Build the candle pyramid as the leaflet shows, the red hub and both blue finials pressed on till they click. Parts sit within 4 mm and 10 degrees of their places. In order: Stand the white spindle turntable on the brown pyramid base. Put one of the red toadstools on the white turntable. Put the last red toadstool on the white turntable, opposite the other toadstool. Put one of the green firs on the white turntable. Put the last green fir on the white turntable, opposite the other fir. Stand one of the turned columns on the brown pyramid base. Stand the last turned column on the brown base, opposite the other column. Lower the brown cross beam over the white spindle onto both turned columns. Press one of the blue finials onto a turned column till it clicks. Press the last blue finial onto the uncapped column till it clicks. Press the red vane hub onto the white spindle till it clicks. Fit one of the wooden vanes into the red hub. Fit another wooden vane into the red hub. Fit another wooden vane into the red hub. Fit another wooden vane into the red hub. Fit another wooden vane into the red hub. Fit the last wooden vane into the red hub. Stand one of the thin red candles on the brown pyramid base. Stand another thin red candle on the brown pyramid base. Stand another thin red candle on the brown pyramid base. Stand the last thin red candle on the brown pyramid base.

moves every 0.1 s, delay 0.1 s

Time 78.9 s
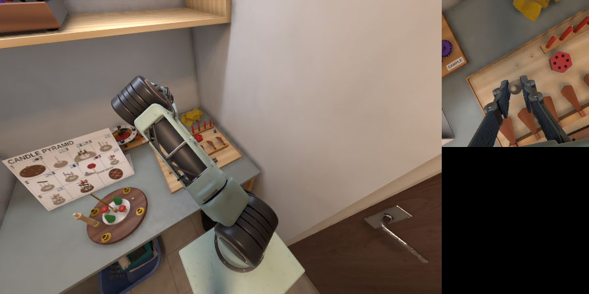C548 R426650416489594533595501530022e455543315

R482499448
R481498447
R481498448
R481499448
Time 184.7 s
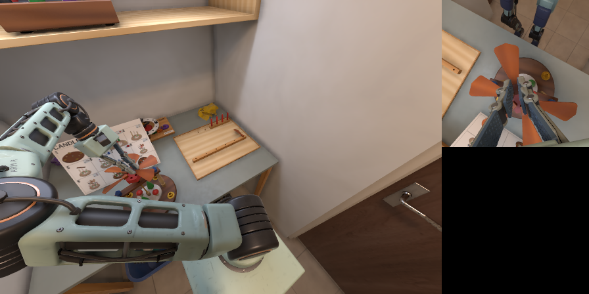C548 R413624329534594493478501403011e435551259

R500505501
R500506501
R500506500500500499500
R500506500
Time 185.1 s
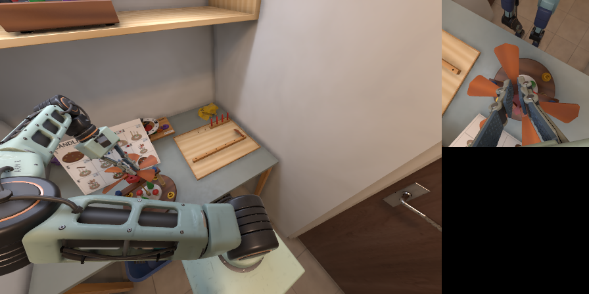C548 R413627329536593492479500402011e434553260

R500506500
R500506500
R500505500
R500505500
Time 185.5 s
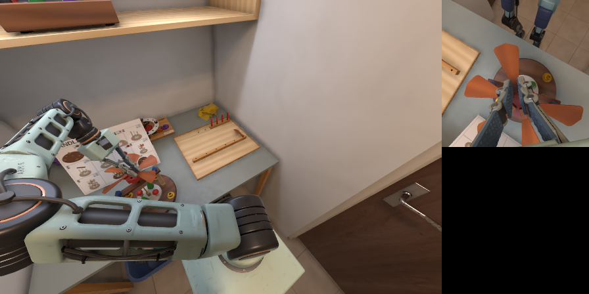C548 R413629329537593492479500402011e433555260

R500504500
hold
hold
R500500500500500500505
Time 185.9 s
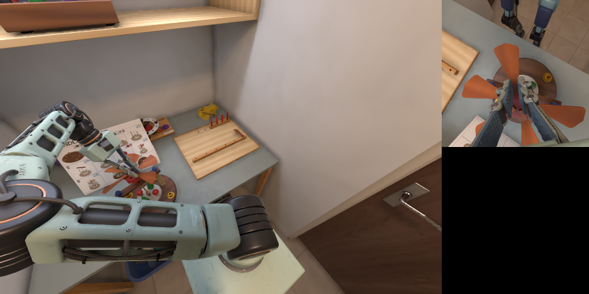C548 R413630329537593492479500402011e433555260

hold
hold
hold
R500496500
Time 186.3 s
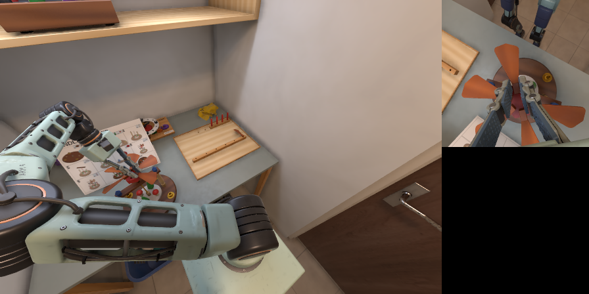C548 R413630329537593492479500402016e433555260

R500488500
R503479503500497500500
R510472509500492501500
R519474518500488501500e508484499
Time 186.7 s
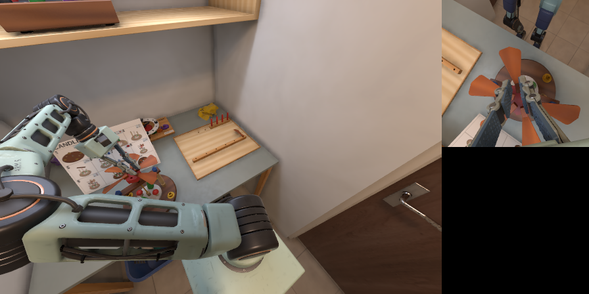C548 R415622330537593494484500401016e436550260

R530484527500484500500
R536496532500481500500
R538504534500481501500
R538508534500481501500
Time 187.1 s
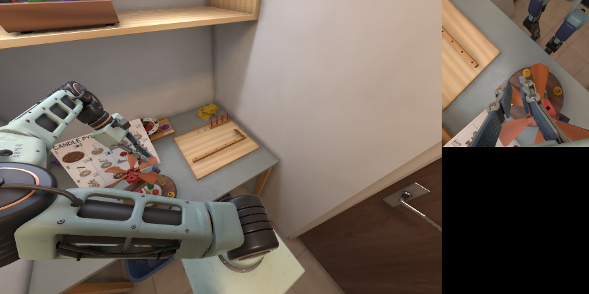C548 R428619343536593503510500400016e439544261

R538511535501481500500
R536514534501481500500e505492508
R536516533500481500500e505491512
R537516533500481501500e507489516
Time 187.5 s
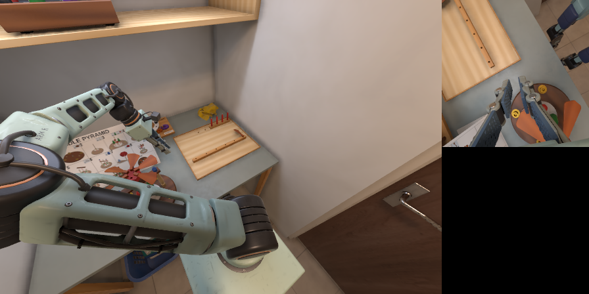C548 R443624356533594511534499406016e441540264

R537517533500481501500
R536517532500481501500
R535517532500481501500
R536517533500480501500
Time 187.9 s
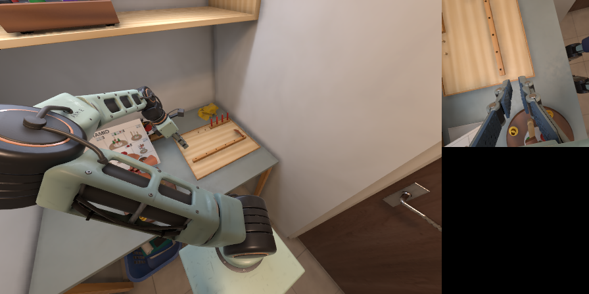C548 R460632372526594520562499421016e447533277

R536517533500480500500
R536517533500481500500
R536517532500481501500
R536517532500481501500
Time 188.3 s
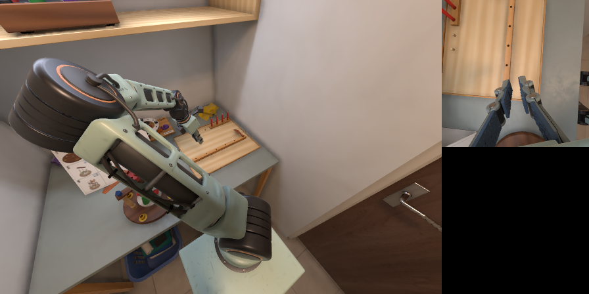C548 R474639385520595525580499439016e453529289

R536517532500481501500
R535517532500481501500
R535516532500481501500e536500542
R536516532499481500500e538504541
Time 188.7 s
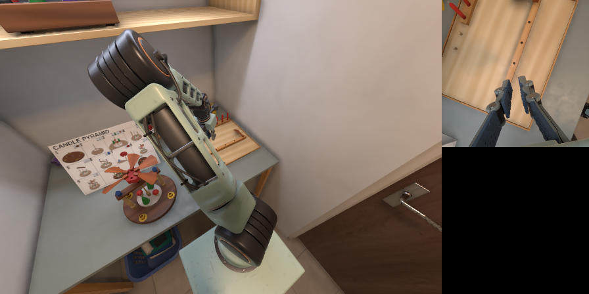C548 R489647399511595528593499464016e467526308

R536517532499481500500e542506541
R536516532499481501510e544508539
R536517532500481501500
R536517532500481500500
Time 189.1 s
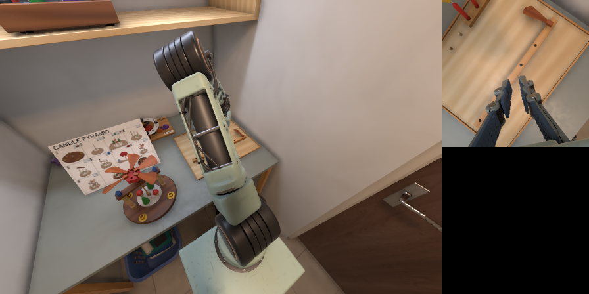C548 R507655414502596528600499495026e488531330

R536517532499480500500
R536518532499480500500
R537518532500481501500
R535517531500481501500
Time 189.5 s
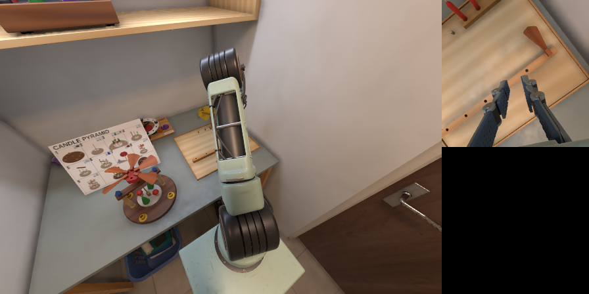C548 R520662427495596526598500521026e502538341

R536517532499481500500
R534518531500482500500
R529518527500485500500
R523517519500489499500
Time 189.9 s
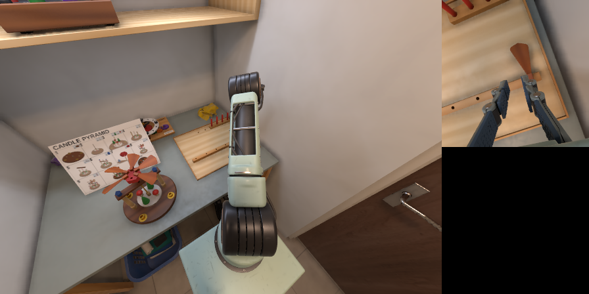C548 R537670441487597521587501549026e522560353

R511515510501494500500
R504511504
hold
R499501501
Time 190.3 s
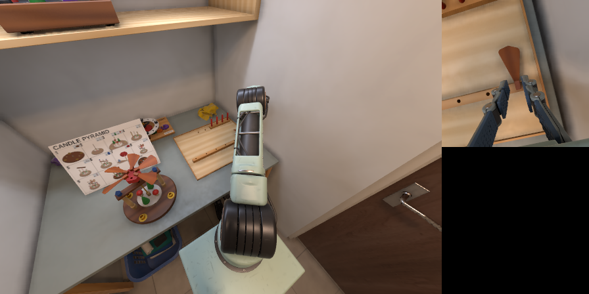C548 R540675444486597521584501554026e526567355

hold
hold
R500506500
R500511500
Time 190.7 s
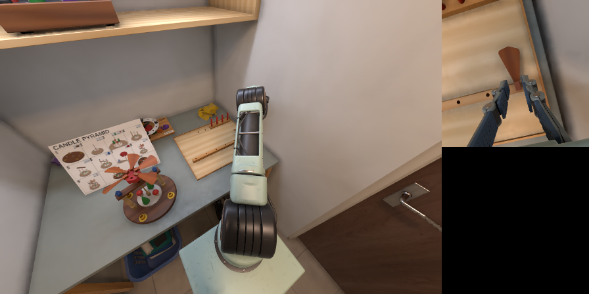C548 R540675444486597522584500554026e526567355

R500516500
R500517500500500499496
R500514500
R499509500
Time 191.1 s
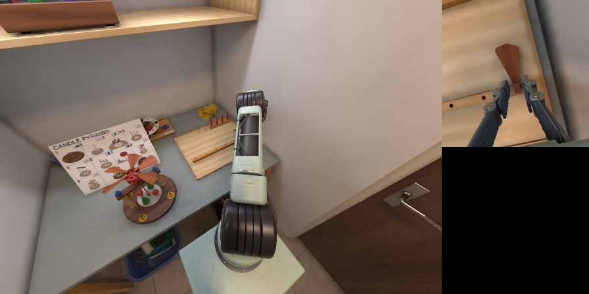C548 R540683444487597521584500554022e526572356

R500504500
hold
R500500500
R500500500500500500486
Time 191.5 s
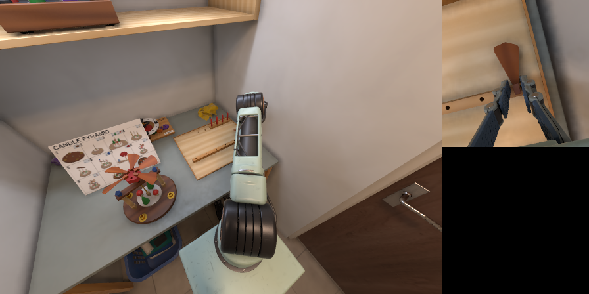C548 R540684444487597521584500554022e526572356

Re496502501
R500500500
hold
hold
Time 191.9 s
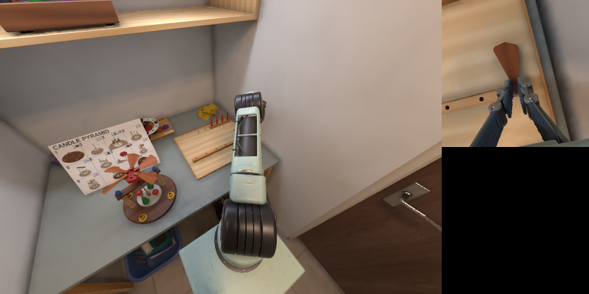C548 R540683444487597521584500554011e525572357

hold
R499493500
R499485500
R497477499500498501500
R493473496500495501500
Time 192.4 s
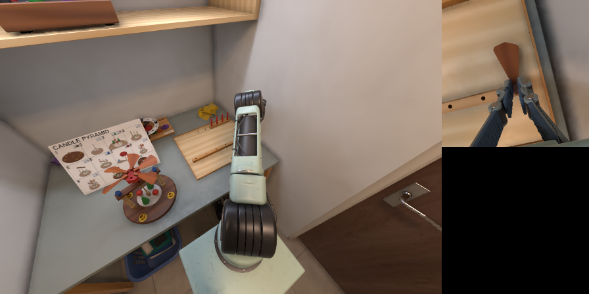C548 R540679444487597522584500554011e524568356

R486471489500489500500
R478471482500484500500
R474474478500481500500
R471476476499480501500
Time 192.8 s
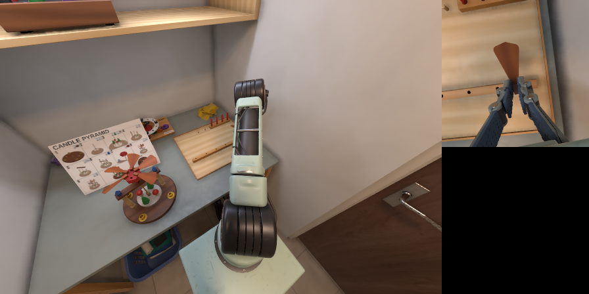C548 R532667439482596520573499568011e522554351

R470479476499481501500
R470479476500481501500
R469479475500481500500
R470479475499481500500
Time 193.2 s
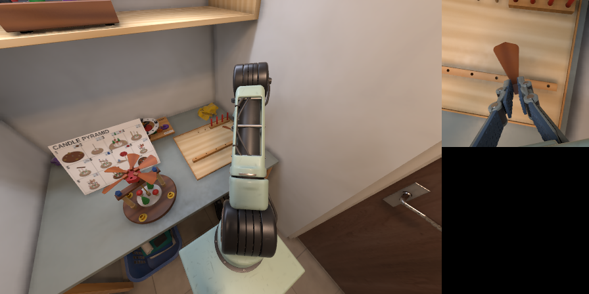C548 R520657428477596514551499586011e520542344

R470480474499480501500
R470480475500480501500
R470480475500481501500e490481486
R469479474499481501500
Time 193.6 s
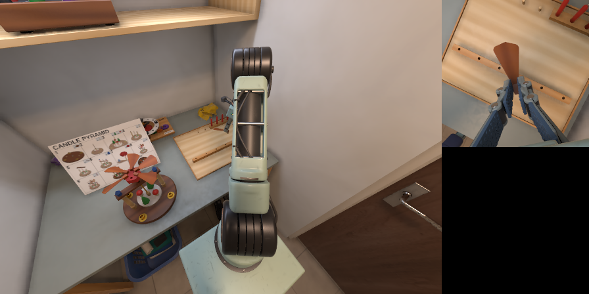C548 R507649417473596507524499597011e516533338

R470480475499481501500
R470481474499481501500
R470482474499481501500
R469482474500481500500
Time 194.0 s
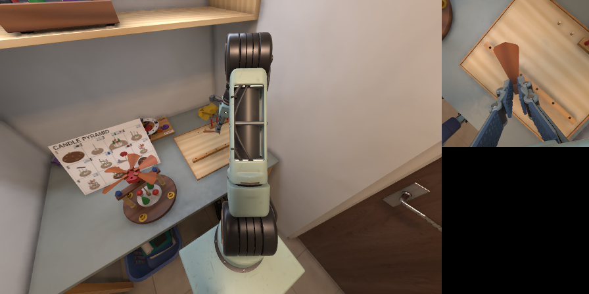C548 R495641407471596500499500600011e514527333

R469482474500481500500
R469483473499481501500
R469484472499481501500
R469486472499481501500
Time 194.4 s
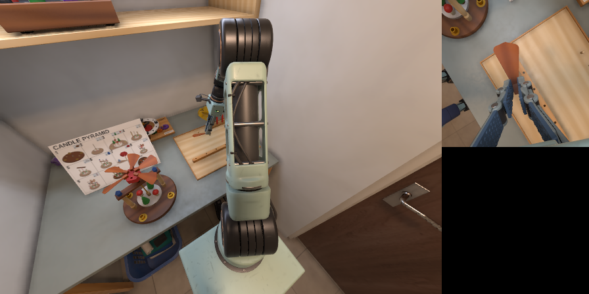C548 R482634396472596492471500596011e511522327

R470487473499481501500
R468487472499481501500
R468488471499481500500
R469489471499481500500
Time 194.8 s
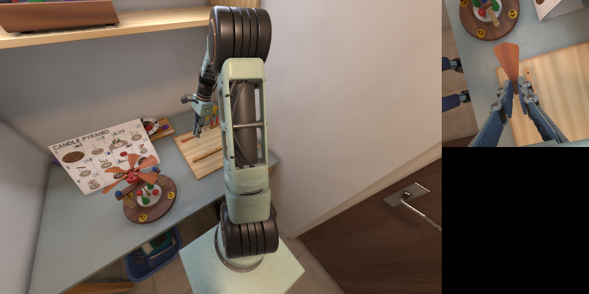C548 R467627382476595482442500581011e506517320

R469490471499481501500
R469491471499481501500
R469492470499481501500
R468494470500481500500
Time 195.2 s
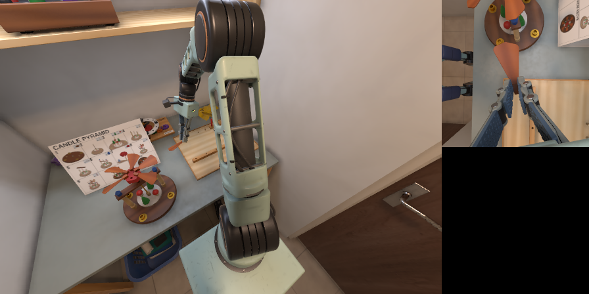C548 R455623371480595476424500564011e503516318

R468495470499481500500
R469496469499481501500
R470498470499481501500e484501495
R469498469499481500500
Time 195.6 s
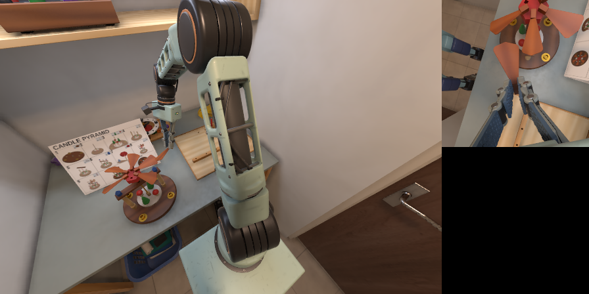C548 R442621358488595471408501540011e498516315

R468499469499481500500
R469499469499481501500
R470499470499481501500
R469499470499482500500
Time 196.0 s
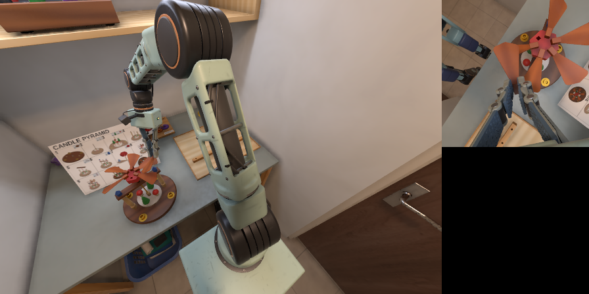C548 R429620344497594467401501512011e490517314

R469500469500482500500
R470500469499482500500
R473503473499484501500
R476507476499486501500
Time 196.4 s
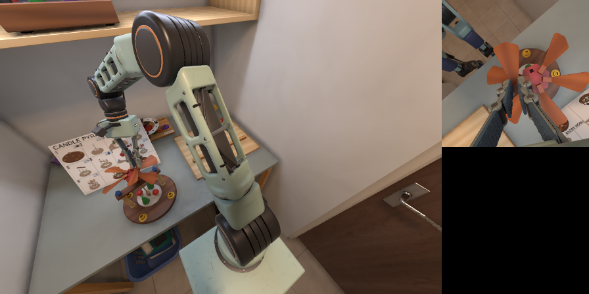C548 R416620331506594467401501485011e481520314

R485510485500492500500
R493511494
R499507499
R501502500
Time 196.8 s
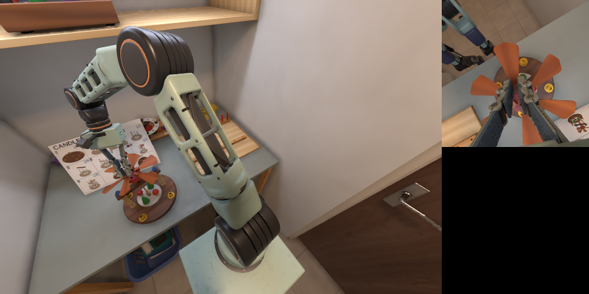C548 R408624324511594468404501471011e475524314

hold
hold
R500501500500499500500
R500503500500499499500
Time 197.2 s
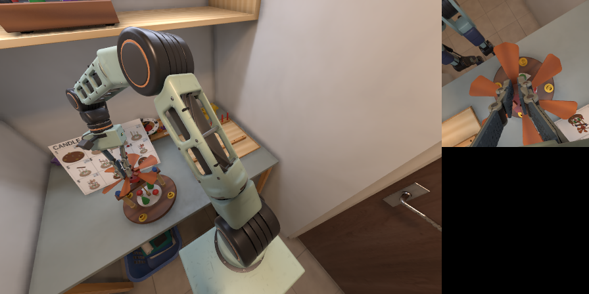C548 R408624324510594468404501471011e475524314

R499504500501498499500
R499505500501498499500
R500506500501499499500
R500506500
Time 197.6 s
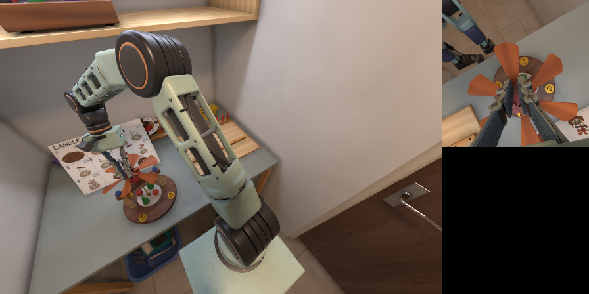C548 R408626324512594469405502469011e474525314

R500506499
R500506499
R500506500
R500506500
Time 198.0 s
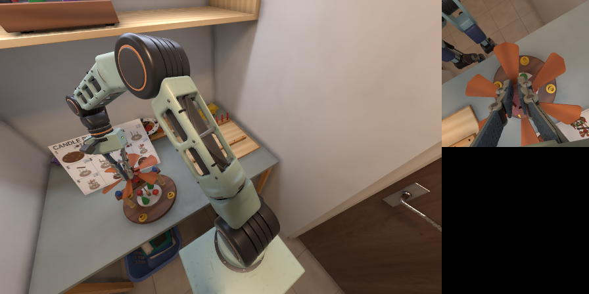C548 R408629324513594469405503469011e473526315

R500505500
R500503500
hold
hold
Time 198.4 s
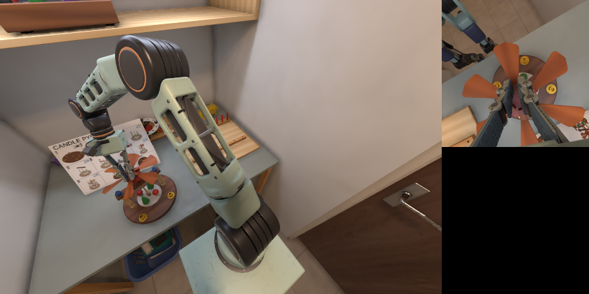C548 R408631324513594469405503469011e472527315

R500500500500500500510
R500500500500500500505
hold
hold
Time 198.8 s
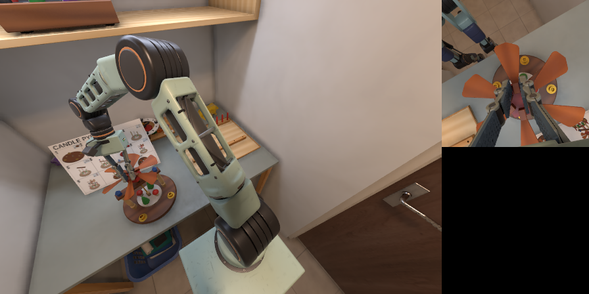C548 R408631324513594469405503469016e472527315

R500498500
R500491500
R500482501500501500500
R504475508499506500500
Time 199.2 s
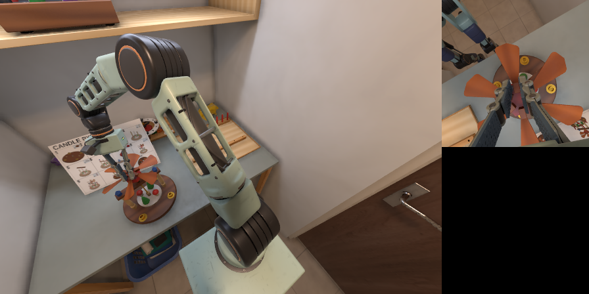C548 R408627324513594469405503469016e473525314

R508472516498513500500
R513478526497517500500
R516488531497518500500
R517497534497518500500
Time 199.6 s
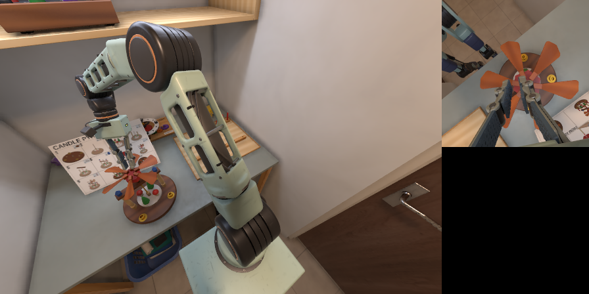C548 R413618334505593464400502491016e480522316

R517502534497519500500
R518505534497519500500
R517506535497519500500
R517507535497518501500
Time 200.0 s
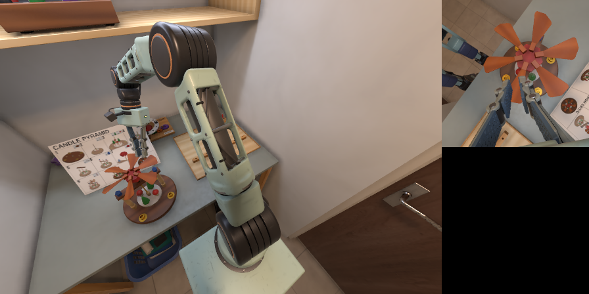C548 R421619349494591460402502520016e486524322

R517509534497518501500
R517510533498519501500
R517511533498519501500e510506511
R517511533498518502500e510507511
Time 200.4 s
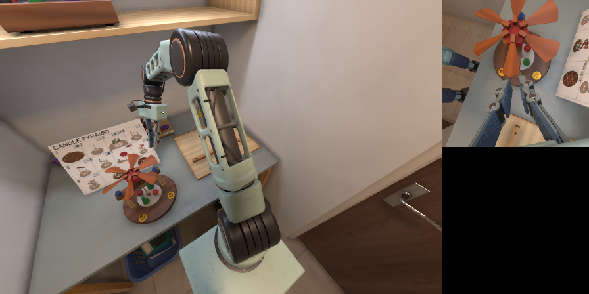C548 R428623363481590460411502546016e491527328

R516511534498518502500
R517511534498519502500
R517511534498519502500
R517511534498519502500
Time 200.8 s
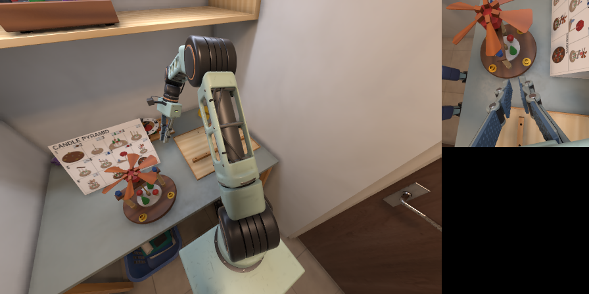C548 R435628378468587464427501569016e496531333

R516512534499519502500
R517512534499519502500
R516511533499518503500
R517511534499518503500
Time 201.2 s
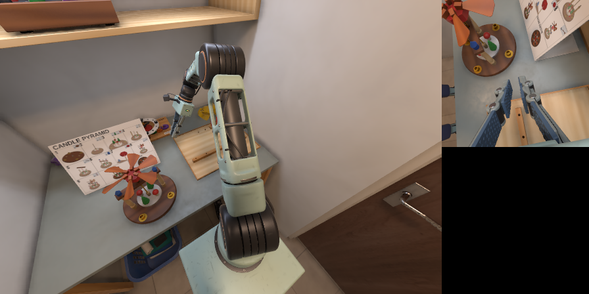C548 R442633393456585473449501586016e502535338

R517512533499519503500
R517511534499519503500
R517511534500519503500
R517511534500519502500
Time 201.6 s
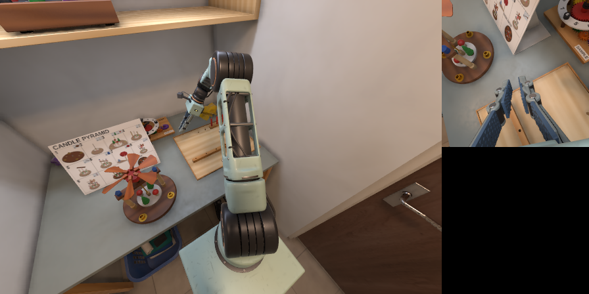C548 R449638407446583485475501597016e508540343

R517512533500519502500
R517511534500519503500
R517511534500519503514
R518511534501519503500
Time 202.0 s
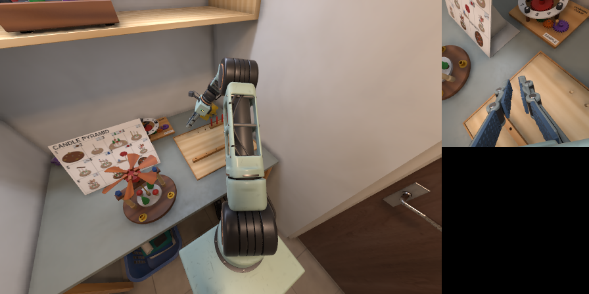C548 R456642420441581498499502600016e511543345

R516511533501518503500
R517511534501519503500
R517512534501519502500e503509505
R518511534502519502500e502509505
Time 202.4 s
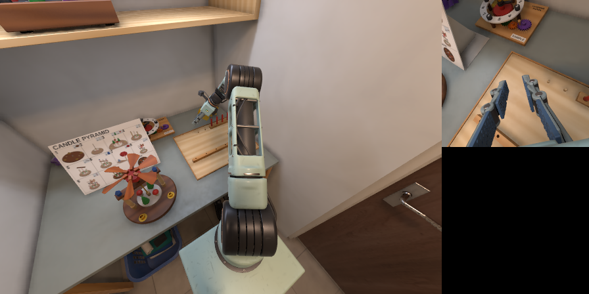C548 R464648437440578518530502595030e515549349

R517511533502519503500
R518512534502519503500
R518512534502519502500
R517511533502519502500
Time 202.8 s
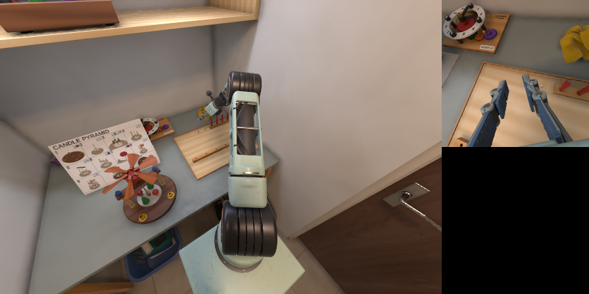C548 R471652450443575534553501585030e517553351

R517511533502519502500
R518511534502519502500
R517511533502518501500
R515513530502516501500
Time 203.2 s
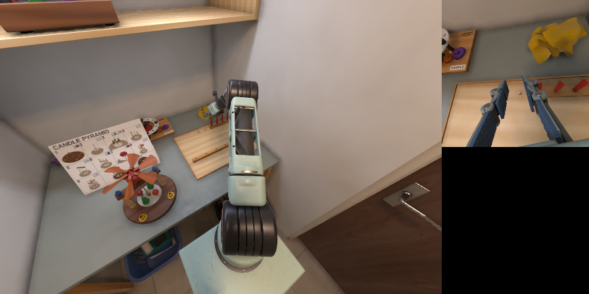C548 R478657464453573550574502567030e516560354

R513514526502514501500
R508514517502509501500
R503511508501504500500
R501507502
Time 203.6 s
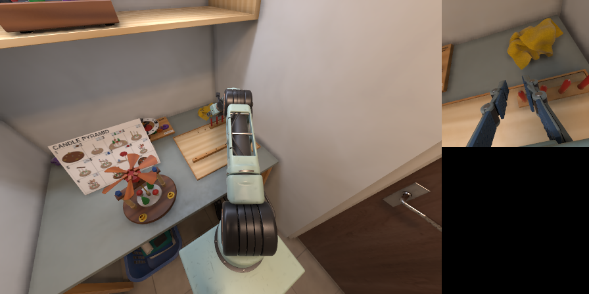C548 R483663474461571559584502554030e514570356

hold
hold
hold
R501508500
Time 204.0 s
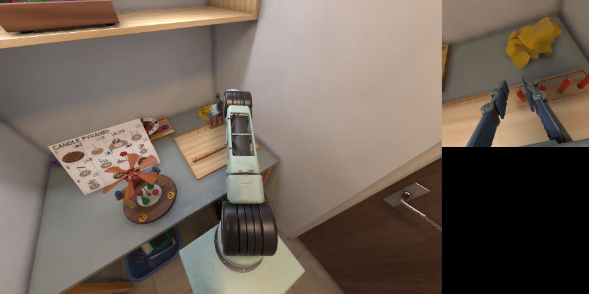C548 R483664474461571559584501554030e514570357

R501518500501500500500
R500527500
R499528500500500500494
R500523500
